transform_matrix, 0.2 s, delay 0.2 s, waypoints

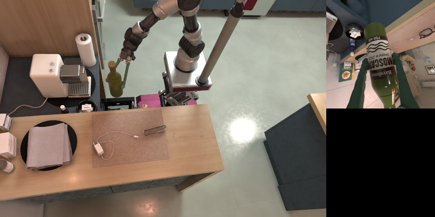R 512 230 1198, 42 69 -59, -85 53 0, 73. Camera 504 901 2219, -20 -43 -88, -98 15 14
matrix: -0.313 -0.851 0.422 0.512 -0.501 0.526 0.688 0.230 -0.807 0.004 -0.591 1.198; gripper: 0.073

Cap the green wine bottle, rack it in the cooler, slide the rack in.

matrix: -0.319 -0.840 0.439 0.516 -0.496 0.542 0.678 0.226 -0.808 -0.001 -0.589 1.200; gripper: 0.065
